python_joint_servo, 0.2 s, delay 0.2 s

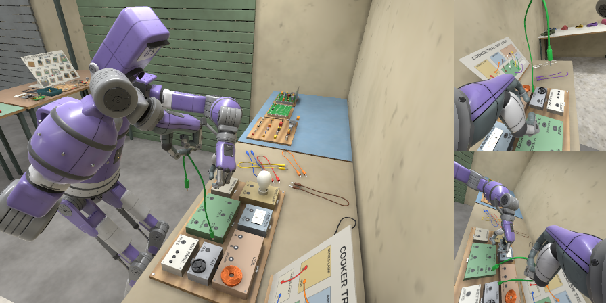R joints 105 73 -30 107 108 -90 -7, 439 -289 382, 12 10 -99, 69 71 16, 0, tips 18 39 107, 19 52 108, 6 45 63, -10 43 56. L joints 108 16 -73 92 92 -64 16, 456 -140 191, -34 -17 -93, -46 89 0, 14, tips 17 -27 107, 18 -67 108, 6 -43 74, -10 -40 66. Torso joints 400. Base. Camera 622 -775 694, -16 85 -50, 98 19 1
right.servo_j([1.833, 1.280, -0.532, 1.869, 1.880, -1.564, -0.128])
right.gripper.move(0.000)
right.move_thumb(0.018, 0.039, 0.107)
right.move_index(0.019, 0.052, 0.108)
right.move_middle(0.006, 0.045, 0.063)
right.move_ring(-0.010, 0.043, 0.056)
left.servo_j([1.881, 0.280, -1.269, 1.602, 1.603, -1.116, 0.284])
left.gripper.move(0.014)
left.move_thumb(0.017, -0.027, 0.107)
left.move_index(0.018, -0.067, 0.108)
left.move_middle(0.006, -0.043, 0.074)
left.move_ring(-0.010, -0.040, 0.066)
torso.move(0.400)
base.move(0.000, 0.000, 0.000)

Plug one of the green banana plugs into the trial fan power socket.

right.servo_j([1.860, 1.303, -0.502, 2.000, 1.988, -1.570, -0.063])
right.move_thumb(0.019, 0.049, 0.101)
right.move_index(0.021, 0.043, 0.102)
left.servo_j([1.830, 0.015, -1.303, 1.288, 1.588, -1.083, 0.103])
left.gripper.move(0.013)
left.move_middle(0.007, -0.043, 0.074)
